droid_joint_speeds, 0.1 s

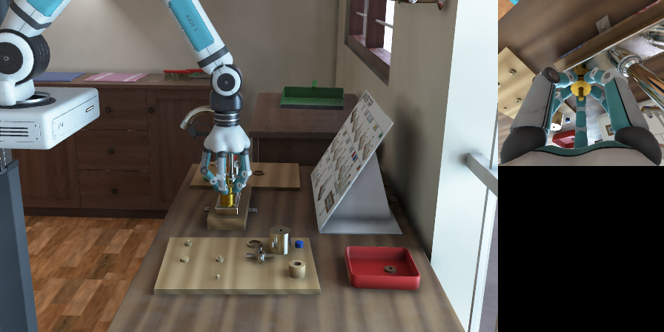R joints -6 33 117 0 30 -3, 518 52 897, 0 0 -100, 99 16 0, 29, tips 0 -22 147, 21 -7 147, 14 19 147, -13 18 147, -21 -7 147. Torso joints 737. Base. Camera 678 -1242 1352, -8 95 -30, 100 8 0

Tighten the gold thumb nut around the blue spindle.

[0.00, 0.00, 0.00, 0.00, 0.00, 0.00, 0.81, 0.000, 0.000, 0.000, 0.000, 0.000, 0.000, 0.005, 0.009, -0.003, 0.000, 0.000, 0.000, 0.000, 0.000, 0.000, 0.000, 0.000, 0.000, 0.00]
